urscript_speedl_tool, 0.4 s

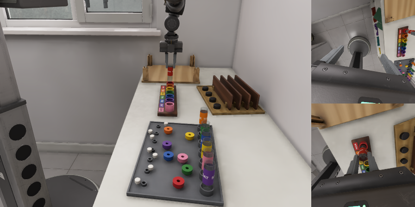R 76 336 1175, 0 100 0, 100 0 -6, 26. L -295 55 1279, 0 100 0, 85 0 -52, 110. Camera 473, 0 42 91, 100 0 0

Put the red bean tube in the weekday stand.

speedl(in_tool([0.000, 0.000, 0.056, -0.02, 0.00, 0.00]), a=5) # right
rq_move(255) # right
speedl(in_tool([0.000, 0.000, 0.000, 0.00, 0.00, 0.00]), a=5) # left
rq_move(0) # left
